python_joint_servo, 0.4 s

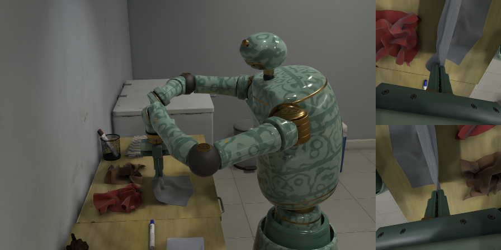R joints 108 23 -89 95 129 -113 20, 531 -71 872, -1 -1 -100, 100 -2 -1, 2. L joints 97 31 -74 99 130 -128 22, 536 129 871, -1 0 -100, -100 2 1, 2. Torso joints 185. Base. Camera 476 1404 1482, -3 -94 -33, -100 4 -3
right.servo_j([1.884, 0.396, -1.553, 1.662, 2.252, -1.966, 0.355])
right.gripper.move(0.002)
left.servo_j([1.686, 0.536, -1.295, 1.729, 2.268, -2.234, 0.377])
left.gripper.move(0.002)
torso.move(0.185)
base.move(0.000, 0.000, 0.000)

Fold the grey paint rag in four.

right.servo_j([1.833, 0.375, -1.546, 1.581, 2.190, -1.951, 0.288])
right.gripper.move(0.000)
left.servo_j([1.634, 0.503, -1.273, 1.643, 2.188, -2.218, 0.297])
left.gripper.move(0.000)
